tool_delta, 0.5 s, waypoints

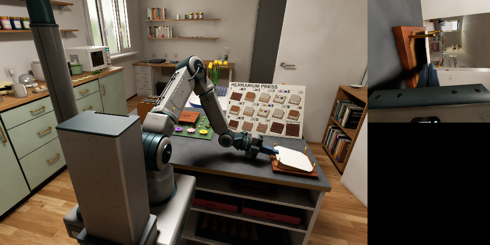R 407 507 778, 94 19 -26, 19 -98 -5, 1. Base. Camera 560, 0 42 91, 100 1 0

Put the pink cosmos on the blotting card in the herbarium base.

R500499494500500500530 B500500500
